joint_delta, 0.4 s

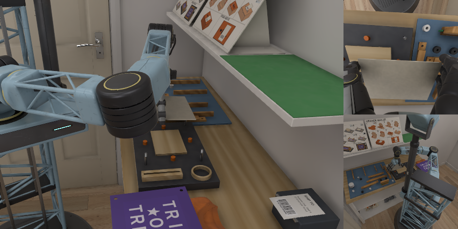R joints -18 84 100 123 -78 93 -11, 175 512 120, -4 0 -100, -89 45 3, 152, tips 0 -111 163, 30 103 169, 0 109 166, -30 109 166. Torso joints 467. Base. Camera 1039 -95 621, -70 55 -45, 60 80 4

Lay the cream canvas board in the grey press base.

R627524509553503517426500t500508505i500500500m500493504r500494503 B500500500
